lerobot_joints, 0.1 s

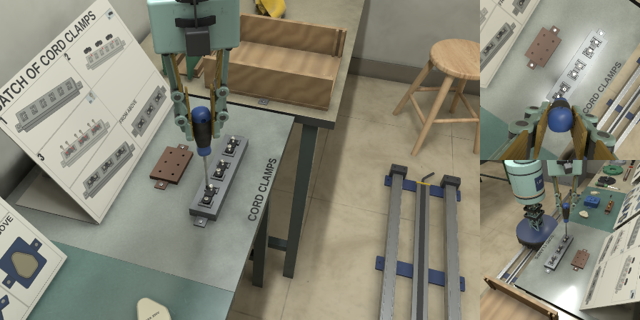R joints 40 36 100 0 44 23, 626 -506 225, 0 0 -100, -90 -44 0, 32. Torso joints 145. Camera 394 28 726, 21 -67 -71, -96 -29 0
{"j1.pos": 40.4, "j2.pos": 36.3, "j3.pos": 99.6, "j4.pos": 0.0, "j5.pos": 43.9, "j6.pos": 23.3, "grip.pos": 18, "t1.pos": 145.4}

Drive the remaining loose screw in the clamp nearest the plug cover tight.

{"j1.pos": 40.6, "j2.pos": 36.5, "j3.pos": 99.2, "j4.pos": -0.2, "j5.pos": 44.3, "j6.pos": 3.7, "grip.pos": 0, "t1.pos": 145.4}
